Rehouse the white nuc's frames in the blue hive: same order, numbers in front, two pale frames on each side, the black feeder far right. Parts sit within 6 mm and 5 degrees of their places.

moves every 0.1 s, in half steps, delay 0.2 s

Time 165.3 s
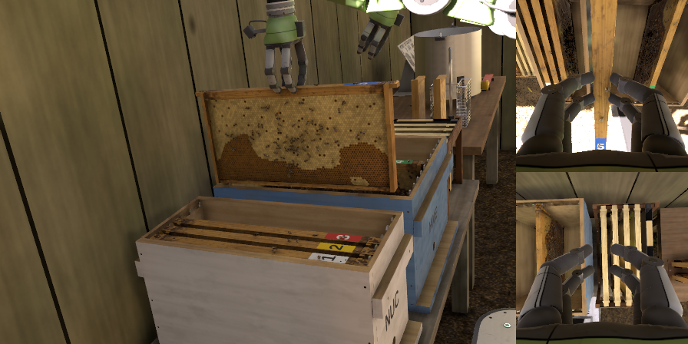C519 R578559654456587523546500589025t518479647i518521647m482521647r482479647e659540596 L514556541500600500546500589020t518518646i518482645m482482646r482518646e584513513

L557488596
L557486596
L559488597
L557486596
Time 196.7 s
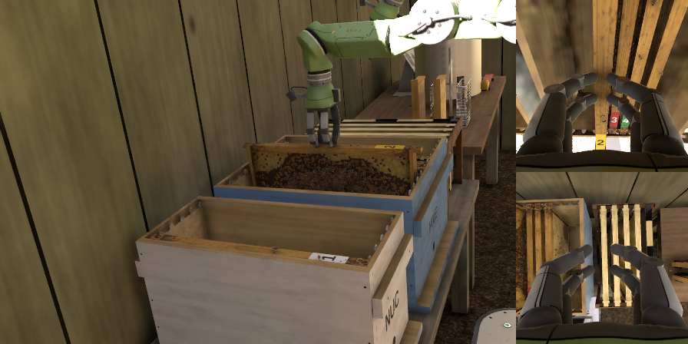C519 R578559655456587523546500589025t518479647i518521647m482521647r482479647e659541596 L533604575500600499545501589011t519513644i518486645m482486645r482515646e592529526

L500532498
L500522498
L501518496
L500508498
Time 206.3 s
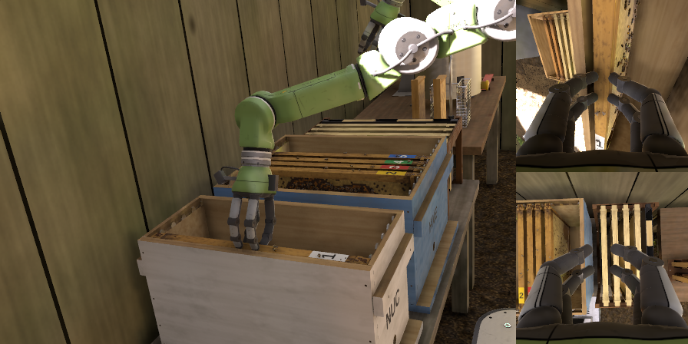C519 R578559654456587523546500589025t518479647i518521647m482521647r482479647e659541596 L484619483481592466542539582014t518516646i518487649m482486648r482517646e568537500

L504442501
L501424504
L505434513
L512456527
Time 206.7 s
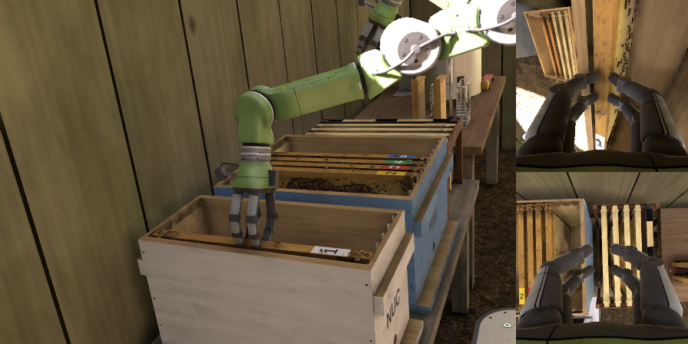C519 R577559654456587523546500589025t518479647i518521647m482521647r482479647e659541596 L485616483484593467543537582013t518516646i518487649m482487649r482517646e571537499

L514492530
L506514518
L503524507
L500516500
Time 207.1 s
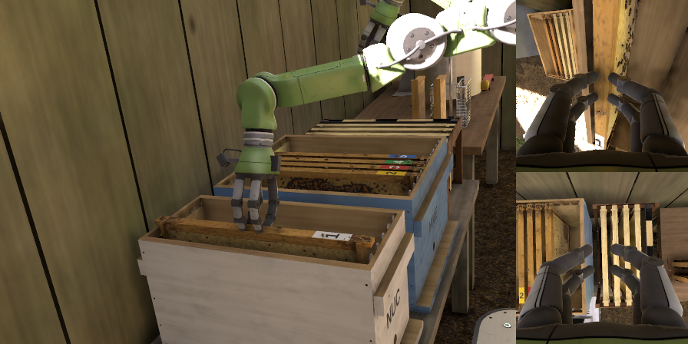C519 R578559654456587523546500589025t518479647i518521647m482521647r482479647e659541596 L487612487483593467543537582013t518516646i518487649m482487649r482516646e573536501

L502502500
L508498502
hold
hold
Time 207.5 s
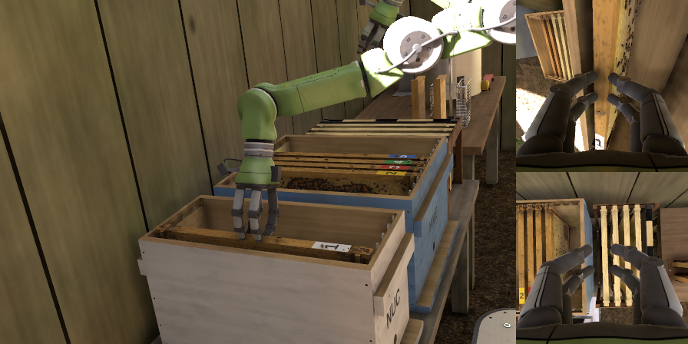C519 R578559654456587523546500589025t518479647i518521647m482521647r482479647e659541596 L486617487482593467542538582013t518516646i518487649m482486649r482516646e572537501

hold
L504506499t500474487i500542472m500541473r500463478
L504504499502500498500t500487494i500523486m500523486r500479490
L505500497509500496500t500503500i500499496m500499496r500500499
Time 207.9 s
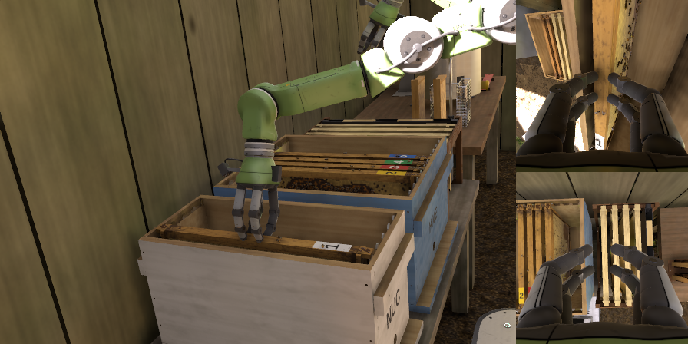C519 R578559654456587523546500589025t518479647i518521647m482521647r482479647e659541596 L486617487482593466542538582013t518516646i518487649m482486649r482516646e572537501

L503498497514500493500t500509501i500489498m500490498r500509501
L501494494521498488500t500510501i500489498m500489498r500510501
L502492492528498486500i500490500m500490500r500509501
L502494492533500483500t500502500i500496500m500496500r500503500
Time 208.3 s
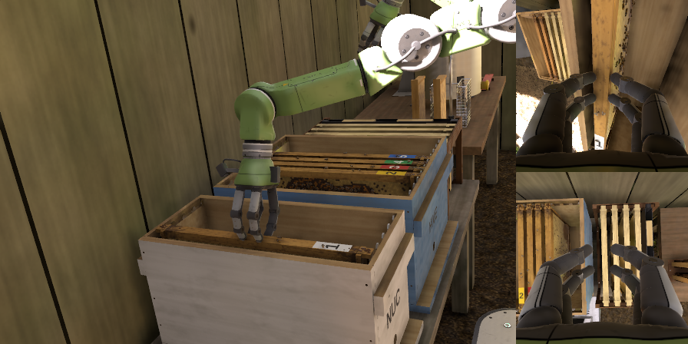C519 R578559654456587523546500589025t518479647i518521647m482521647r482479647e659541596 L486617487486595473543531585024t518521646i518481647m482481646r482520646e570536500

L500496492533502483500
L500500492525500487500t500499500i500501500r500499500
L501504494518500492500
L502506498m500501500
